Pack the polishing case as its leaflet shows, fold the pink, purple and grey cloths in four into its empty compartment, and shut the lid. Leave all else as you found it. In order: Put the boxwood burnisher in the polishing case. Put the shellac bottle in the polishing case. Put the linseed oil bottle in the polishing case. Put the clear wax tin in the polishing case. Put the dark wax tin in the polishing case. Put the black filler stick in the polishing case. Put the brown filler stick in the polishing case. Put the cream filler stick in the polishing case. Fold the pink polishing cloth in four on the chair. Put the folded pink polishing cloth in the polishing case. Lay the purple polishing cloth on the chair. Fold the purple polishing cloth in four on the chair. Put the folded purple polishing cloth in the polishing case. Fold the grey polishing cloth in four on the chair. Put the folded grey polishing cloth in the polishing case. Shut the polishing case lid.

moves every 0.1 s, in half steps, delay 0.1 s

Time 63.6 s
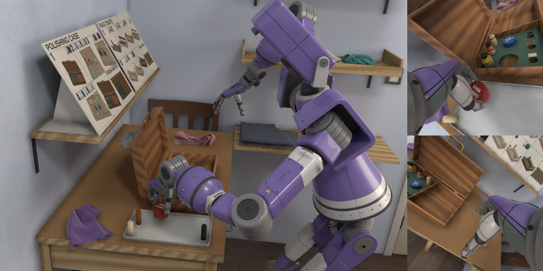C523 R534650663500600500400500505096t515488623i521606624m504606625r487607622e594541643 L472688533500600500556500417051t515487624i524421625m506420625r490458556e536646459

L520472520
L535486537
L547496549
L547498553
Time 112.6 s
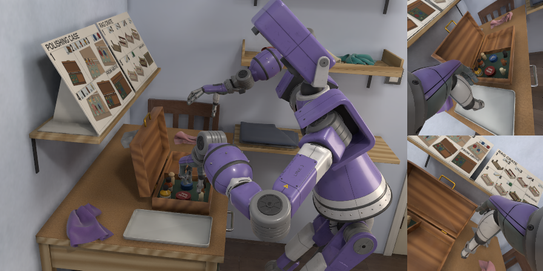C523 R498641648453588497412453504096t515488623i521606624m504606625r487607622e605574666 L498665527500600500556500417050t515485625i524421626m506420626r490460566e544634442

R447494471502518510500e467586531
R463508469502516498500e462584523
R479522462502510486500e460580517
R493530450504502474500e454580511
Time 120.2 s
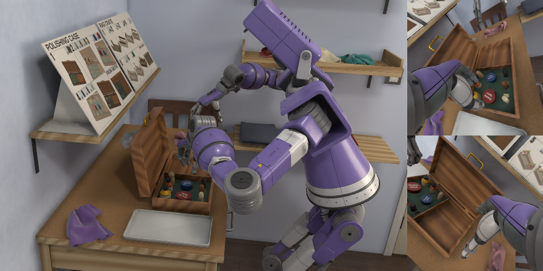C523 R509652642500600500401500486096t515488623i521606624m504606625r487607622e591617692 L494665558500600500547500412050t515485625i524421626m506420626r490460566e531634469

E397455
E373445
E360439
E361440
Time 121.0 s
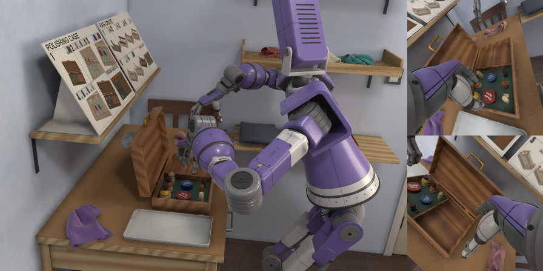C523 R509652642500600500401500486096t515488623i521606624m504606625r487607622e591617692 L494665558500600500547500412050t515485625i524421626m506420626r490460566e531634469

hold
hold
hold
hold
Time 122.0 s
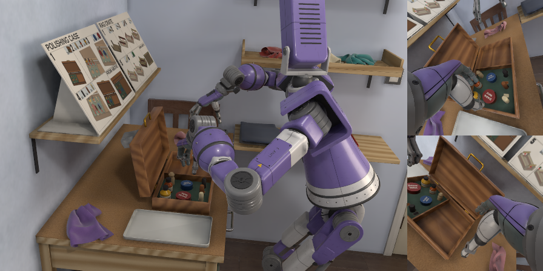C523 R507654641497600500401497485096t515491624i521603625m504603625r488604622e591618692 L494665558500600500547500412050t515485625i524421626m506420626r490460566e531634469

R480526487497496512500i500498501r500496500
R479528485497496514500t500508501i500496501m500498500r500494500
R478528487497496514500t500502500i500498500r500499500
R480528487497496514500t500504500i500497500m500495500r500495500
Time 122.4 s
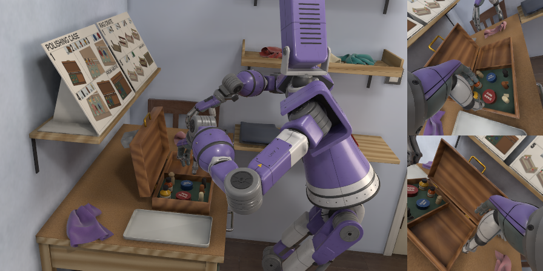C523 R502660638487599497402487483085t515499625i521597626m504601625r488599622e591623691 L494665558500600500547500412050t515485625i524421626m506420626r490460566e531634469

R480528487497496514500i500498499m500495500r500495500
R478528487497496514500t500503499i500497499m500495500
R478526487497498514500t500503500i500497500m500495500r500495500
R478526487497498514500t500504500i500495500m500495500r500495500
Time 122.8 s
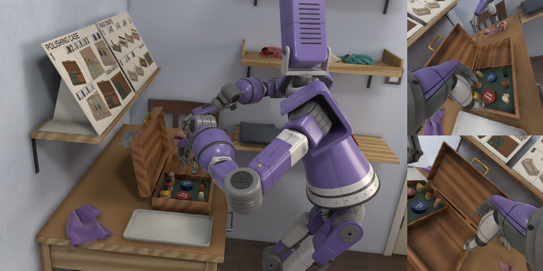C523 R497666635477597495405477480078t515501624i521594625m504595625r488594622e591628689 L494665558500600500547500412050t515485625i524421626m506420626r490460566e531634469

R478528487497496514500t500504500i500495500m500495500r500495500
R480530487497496514500t500504500i500496500m500495500r500495500
R480528489499496514500t500504500i500495500m500495500r500496500
R482524490499498512500t500504500i500495500m500495500r500496500
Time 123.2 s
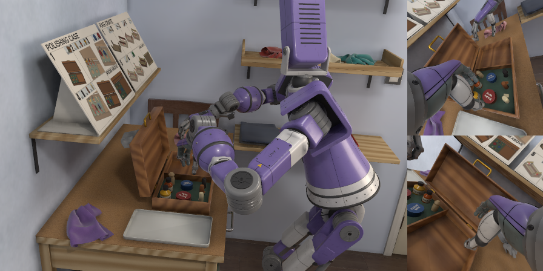C523 R492672632468594492408467478067t515506625i521588625m504588625r488587622e591635687 L494665558500600500547500412050t515485625i524421626m506420626r490460566e531634469

R486518490498498508500t500502500i500499500m500499500
R491512494499498506500t500513499i500494500m500496500
Rt500501500i500499500m500498500
R498502500t500508500i500494500m500496500
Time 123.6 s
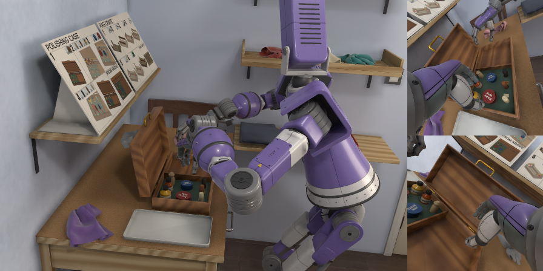C523 R490675631464593491410462477054t515514624i521583625m504584625r488585622e591639685 L494665558500600500547500412050t515485625i524421626m506420626r490460566e531634469

Rt500495500i500501500m499500500
R500500500m500501500
Ri500503500m500501500
Re506518491
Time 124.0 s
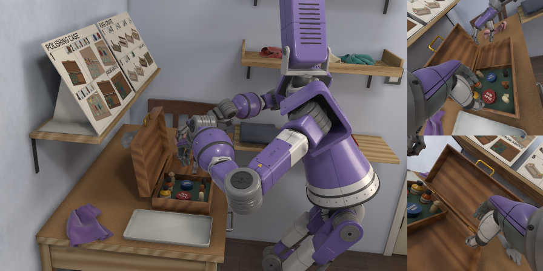C523 R490675631463593491410462477058t515510624i521584626m504584625r488585622e591639685 L494665558500600500547500412050t515485625i524421626m506420626r490460566e531634469

Re513542478
Re516556467
Re515558461
Re513560454
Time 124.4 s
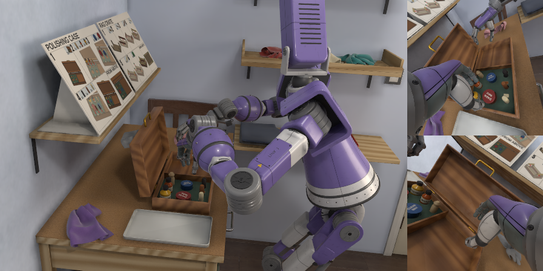C523 R490675631464593491410462477059t515510624i521584626m504584625r488585622e594649678 L494665558500600500547500412050t515485625i524421626m506420626r490460566e531634469

Re512564449
Re507564442
Re505564433
Re501554434
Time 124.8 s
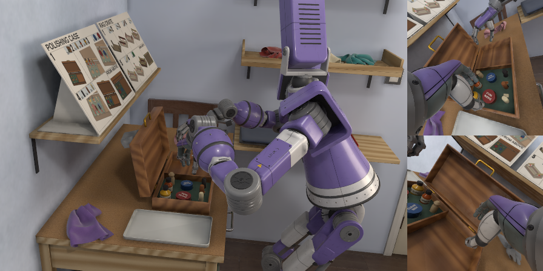C523 R490675631464593491410462477059t515510624i521584626m504584625r488585622e596663666 L494665558500600500547500412050t515485625i524421626m506420626r490460566e531634469

hold
hold
hold
hold
B501497496
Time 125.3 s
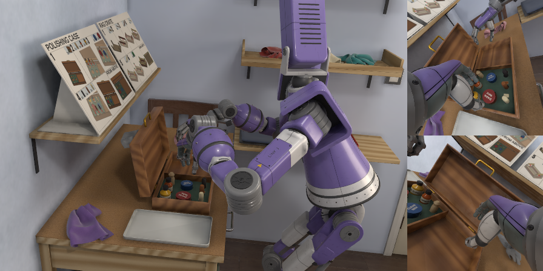C523 R490675631464593491410463477059t515510624i521584626m504584625r488585622e595667662 L494665558500600500547500412050t515485625i524421626m506420626r490460566e531634469

B502492489
B503485480
B503478471
B504473464
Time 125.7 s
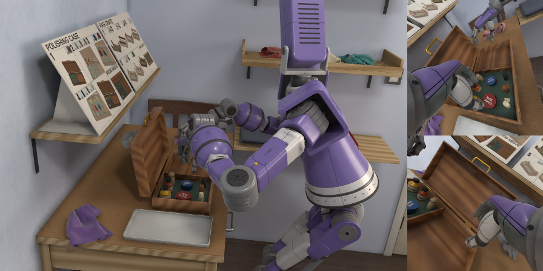C523 R493675640463593493409463481059t515510624i521584626m504584625r488585622e601667668 L494665567500600500543500410050t515485625i524421626m506420626r490460566e525634479

B505470459
B506467455
B506466454
B505466454
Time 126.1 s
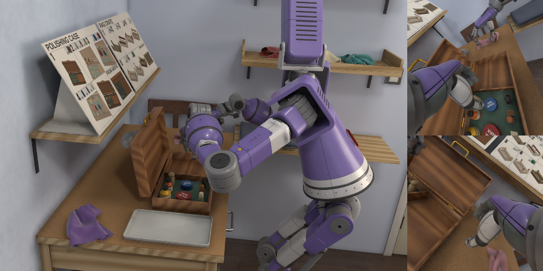C523 R503675668463593497408463493059t515510624i521584626m504584625r488585622e614667681 L495665595500600500531500405050t515485625i524421626m506420626r490460566e515634504

B505466454
B505469458
B505473463
B504478470
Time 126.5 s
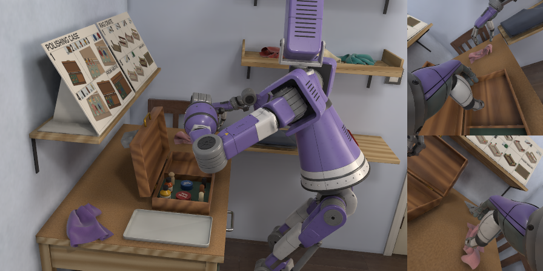C523 R518675695462593502407462505059t515510624i521584626m504584625r488585622e630667693 L501665624500600500518500402050t515485625i524421626m506420626r490460566e508634530

B503483477
B502489484
hold
hold
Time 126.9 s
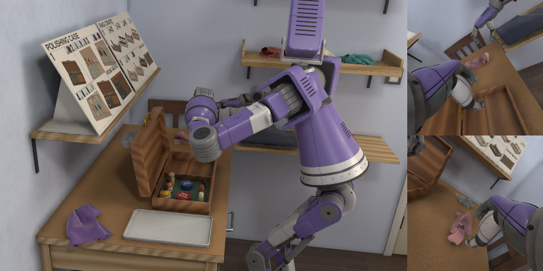C523 R527675707463593505408462511059t515510624i521584626m504584625r488585622e636667697 L505665638500600500512500401050t515485625i524421626m506420626r490460566e506634541

hold
hold
hold
E501500
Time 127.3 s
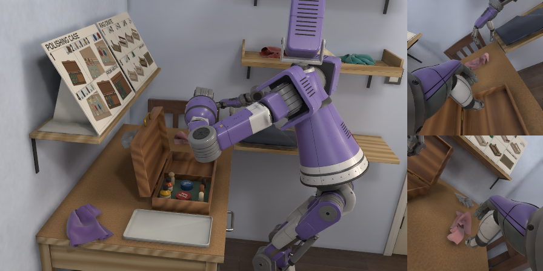C523 R526675706463593505408463511059t515510624i521584626m504584625r488585622e636667697 L504665637500600500512500401050t515485625i524421626m506420626r490460566e506634540

E514505
E540516
E574529
E605541
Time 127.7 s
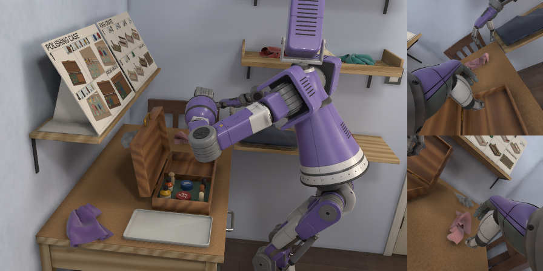C523 R526675706463593505408463511059t515510624i521584626m504584625r488585622e636667697 L504665637500600500512500401050t515485625i524421626m506420626r490460566e506634540

E629550
E642555
E642555
E628550
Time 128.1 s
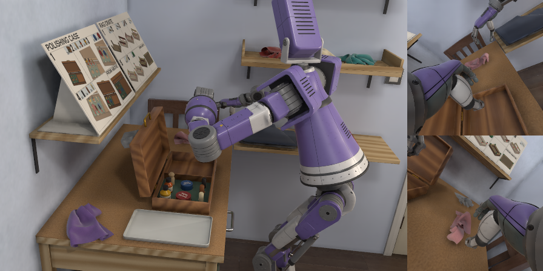C523 R526675706463593505408463511059t515510624i521584626m504584625r488585622e636667697 L504665637500600500512500401050t515485625i524421626m506420626r490460566e506634540

E603541
E568527
hold
hold
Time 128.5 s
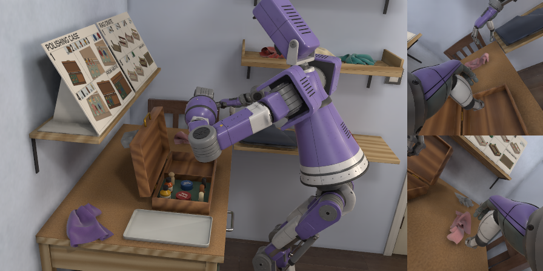C523 R526675706463593505408463511059t515510624i521584626m504584625r488585622e636667697 L504665637500600500512500401050t515485625i524421626m506420626r490460566e506634540

hold
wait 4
Rt500499500i500502500
Rt500494501i501507501m500504501r500492498
Rt500486501i502511501m501512501r501470486
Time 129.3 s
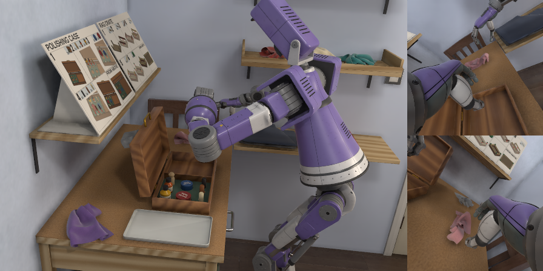C523 R526675706463593505408463511061t515509624i521586626m504584625r488584622e636667697 L504665637500600500512500401050t515485625i524421626m506420626r490460566e506634540

Rt500482499i502517499m502518500r501460467
Rt500485498i502511499m502517499r502467455
Ri501508498r501486464
hold
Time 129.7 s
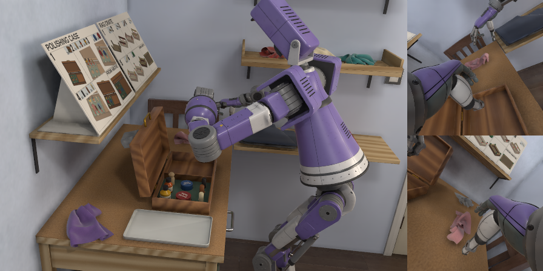C523 R526675706463593505408463511096t515489624i523603625m506604626r489540580e636667697 L504665637500600500512500401050t515485625i524421626m506420626r490460566e506634540

Rr501499493
Rt500502500i500499500m500498500r500500495
R498502501t500501500i501500500m500499500 L498500501
R494502502501500497500t500503501i500499500m500497500r500501498 L498500504t500499500i500501500m500501500
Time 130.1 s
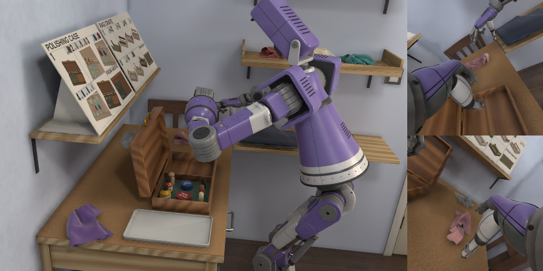C523 R526675706463593505408463511096t515489623i523602625m506605625r490540567e636667697 L504665637500600500512500401050t515485625i524421626m506420626r490460566e506634540

R487504506499500496500 L495502511
R478506510498500494500t500503501i500502499m500499500 L493504515
R475510513499500491500t500503501i500500499 L491504518i500501500
R472510512499500488500t500512502i500499500m500495500r500500499 L489502520t500499500m500501500
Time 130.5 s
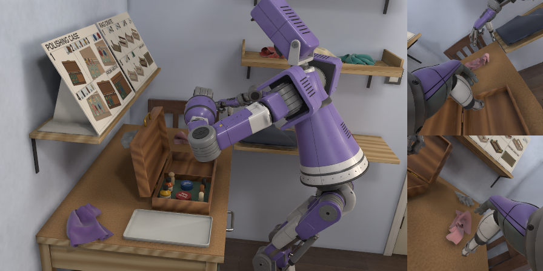C523 R523676708467594504407466511094t515492624i523599626m506603625r490540566e630666699 L503666639500600500512500401048t515485625i524421626m506421626r490460566e505635543

R472510512499500488500t500503500i500503499m500497500r500500501 L490502521i500501500
R473510514499498491500t500502499i501503498m500495500r500500501 L491504518i500501500m500502500
R473510514499498491500t500500499i501498498m500495500 L492504520i500501500
R473508514499500491500t500503499i500496498m500495500 L489504520
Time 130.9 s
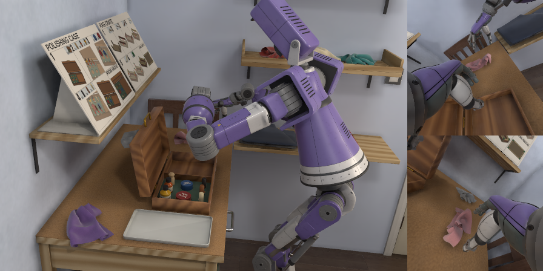C523 R517679711474597503404474511085t515497625i523596627m506598625r490540567e621665702 L501666644500600500512500401046t515484625i524422626m506423626r490460566e504636548

R472510512499500488500t500505500i500496498m500495500 L489504520500502500500t500499500i500501500
R472510512500500490500t500505500i500500499m500495500 L491504518m500501500
R472508512499500491500t500506500i500495500m500495500 L492504520t500497499i500502499m500503499
R473508514499500491500m500495500 L490502521t500499500i500501500m500501500
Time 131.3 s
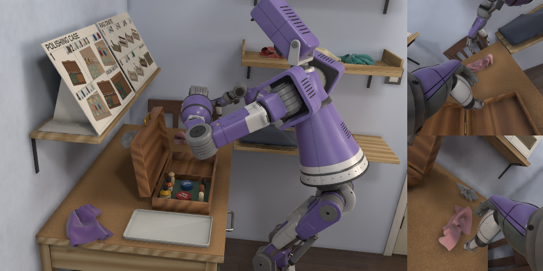C523 R512681713482598502402482511074t515503624i524592625m506592625r490540567e612663703 L499667648501600500511500401045t515483625i524423626m506424626r490460566e503637553

R473510514499500491500t500505500i500495500m500495500 L489502520t500497500i500502500m500502500
R470510513500500490500t500504500i500495500m500495500 L491504518t500501500i500500501m500501500
R472510512500500490500t500505500i500495500m500495500 L491504518t500497500i500501500
R472510512499500491500t500505500i500495500m500495500 L489504520t500499500i500501500
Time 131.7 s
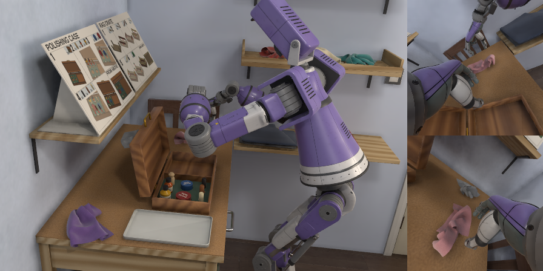C523 R506683716489599501401489511061t515509624i523585625m506585625r490540567e604660704 L497668652501600500511500401041t515481624i524425626m506426626r490460566e503638557

R475512513499500491500t500505500i500495500m500495500 L489504520
R476512511499498491500t500504500i500495500m500495500 L492504520i500501500
R477514509499498491500t500504500i500495500m500495500 L492504520i500501500
R478518508500500493500t500504500i500496500m500496500 L490504521t500499500i500501500m500501500
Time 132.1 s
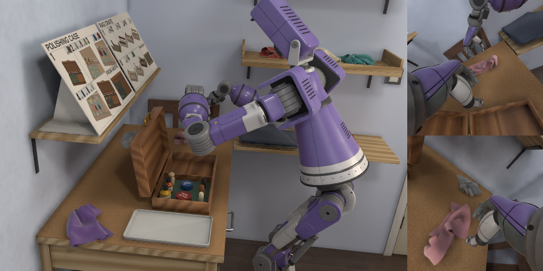C523 R500686719497600500401497510049t515514624i523578625m506579625r490540567e596657704 L495669657501600500511500401039t515480625i524426626m506426625r490460566e502638561

R481526508501500494500i500498500r500500499 L489502520i500501500
R485534506501500497500t501516497i500492499m500492498r500500497 L491502518501502502500i500501500
R487538502t500501500i500499500m500499500r500500499 L491504518t500497500i500502500m500502500
R491540501t500506499i500496499m500496499r500500499 L491504518t500499500i500501500m500501500
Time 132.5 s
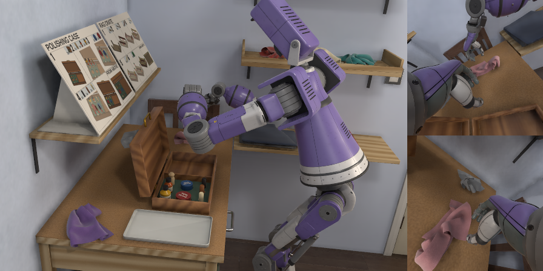C523 R497692720500600500400500510032t516525623i523572625m506572624r490540565e591657702 L493669661500600500510500401037t515479625i524428626m506427625r490460566e502638566

R493534500t499493501i500503500m501503501r500500502 L493502515
R496522501r500500501 L494502509
R498512501i500503501m500503501
L499500503
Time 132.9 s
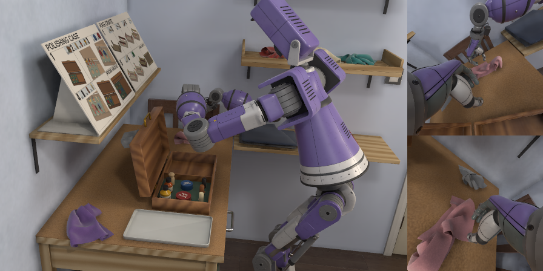C523 R495699721500600500401500510040t515519624i523574625m507574625r490540566e591658701 L492670664500600500510500401035t515478625i524428626m506428625r490460566e502638568

hold
hold
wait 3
L499500498
hold
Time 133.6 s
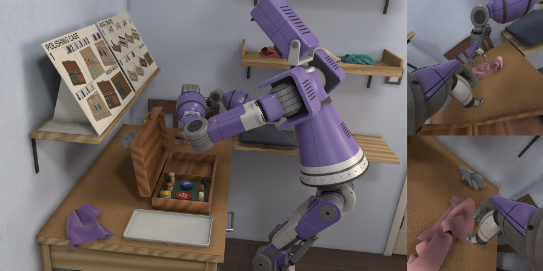C523 R495699721500600500401500510041t515518624i523575626m506575625r490540566e591658701 L492670664500600500510500401035t515478625i524428626m506428625r490460566e502638568

hold
hold
R499504498
R498508497
R497514495
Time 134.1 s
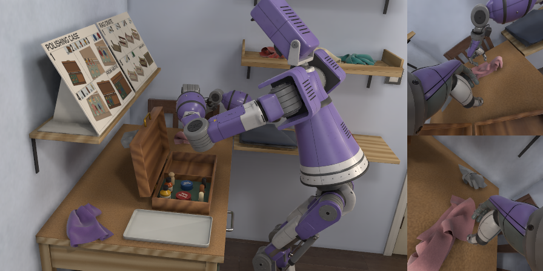C523 R495700720500600500401500510041t515518624i523575626m506575625r490540566e590658701 L492670664500600500510500401035t515478625i524428626m506428625r490460566e502638568

R495516496
R495516496
R498516497
R499514498
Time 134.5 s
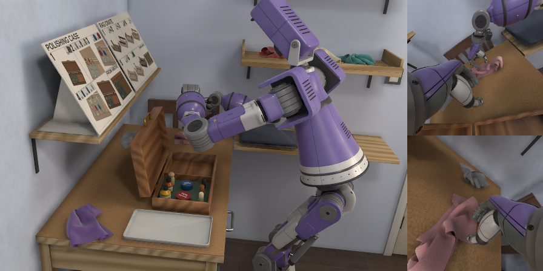C523 R494703720500600500400500510041t515518624i523575626m506575625r490540566e590659700 L491670664500600500511500401035t515478625i524428626m506428625r490460566e502638568

R500510500
R500506500
L500502500
hold
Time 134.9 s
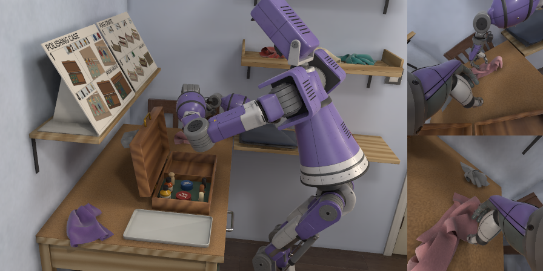C523 R494704720500600500400500510041t515518624i523574626m506574625r490540566e590659699 L492670664500600500510500401035t515478625i524428626m506428625r490460566e502638568

hold
Rt501501500i501501499m501501500
Ri501502500
Ri501500500
R500506500500500500500t500502500i500501500
Rt501509499i499497499m499496499r500500499
R502504499499500503500t501521496i499491499m499491498r500500497
Rt503532491i498486497m499486496
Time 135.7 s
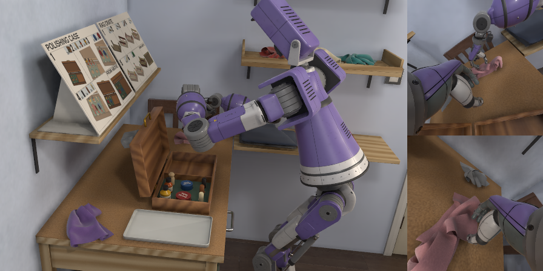C523 R494704720499600500401499510030t515525623i523571624m506570624r490540565e590659699 L492670664500600500510500401035t515478625i524428626m506428625r490460566e502639568

R501504502499500503500t503531489i498484496m500485495r500500497 L500500500
Rt502516495i499489498m500490498r500500497
Rt499498502i500497500m500497501
Rt499493504i501498501m500500502r500500497
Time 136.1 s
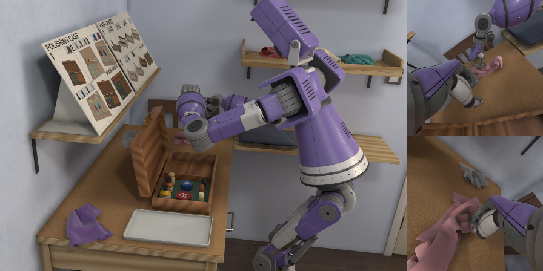C523 R494705720498600500401498510000t517548617i522560623m506558622r490540561e591660699 L492670664500600500511500401035t515478625i524428626m506428625r490460566e502638568

Rt499492504i500500501m500501502r500500499
Rt499489504i501504501m500505502r500500502
Rt499485504i501508502m500508502r500500506
Rt499484504i501509502m500509502r500500506
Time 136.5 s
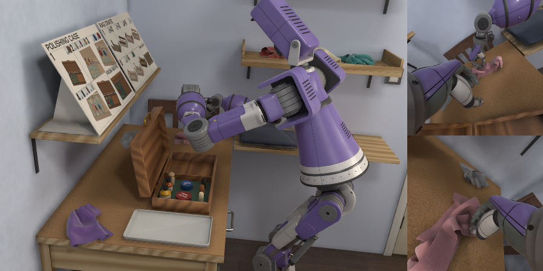C523 R494704720497600500401497510009t516538622i523562624m506562624r490540562e591660699 L492670664500600500511500401035t515478625i524428626m506428625r490460566e502638568

R502502499t499484503
Rt499487502i500504501
Rt499489501
Rt499490501
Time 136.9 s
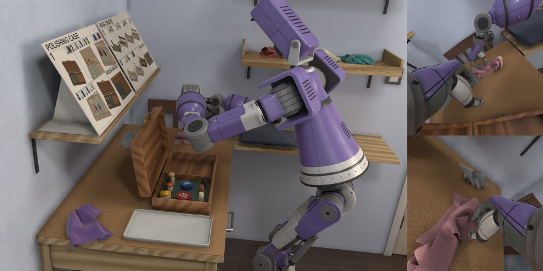C523 R494704720497600500401497510027t515526624i523568626m506568625r490540566e591660699 L492670664500600500511500401035t515478625i524428626m506428625r490460566e502638568

Rt500502500i500498499m500499499
Rt501513497i500493498m500495498r500500498
Rt502525494i499488497m500490497r500500497
Rt503533487i498485495m500486494r500500497
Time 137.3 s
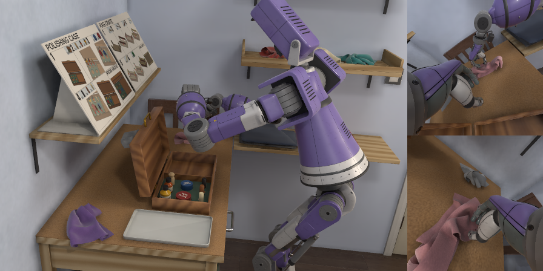C523 R494704720498600500401498510011t516536622i523561624m506563623r490540564e591660699 L492670664500600500510500401035t515478625i524428626m506428625r490460566e502639568

Rt503525489i498488496m500488495r500500497
Rt501513494i499491497m500493498r500500497
Rt502515493i499489496m499493498r500500497
Rt502514494i499489497m499492498r500500497
